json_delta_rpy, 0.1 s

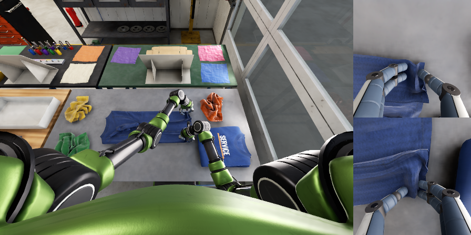R 377 -71 820, 0 0 -100, -3 -100 0, 20, tips 0 -18 146, 12 20 147, -12 18 147. L 597 -76 820, 0 -1 -100, 3 -100 1, 21, tips 0 20 146, 12 -18 147, -12 -18 147. Base. Head 0 62. Camera 96 -1 1683, 47 0 -88, 0 -100 0

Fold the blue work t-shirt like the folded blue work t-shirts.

{"right": {"position": {"x": 0.1, "y": 0.6, "z": 0.2}, "grip": 0.09, "thumb": {"thumb_x": 0.0, "thumb_y": 2.5, "thumb_z": 0.3}, "index": {"index_x": 0.0, "index_y": -1.9, "index_z": 0.5}, "middle": {"middle_x": 0.0, "middle_y": -1.9, "middle_z": 0.5}}, "left": {"position": {"x": -0.1, "y": 1.4, "z": 0.1}, "grip": 0.09, "thumb": {"thumb_x": 0.0, "thumb_y": -1.2, "thumb_z": 0.1}, "index": {"index_x": 0.0, "index_y": 1.2, "index_z": 0.1}, "middle": {"middle_x": 0.0, "middle_y": 1.2, "middle_z": 0.1}}}
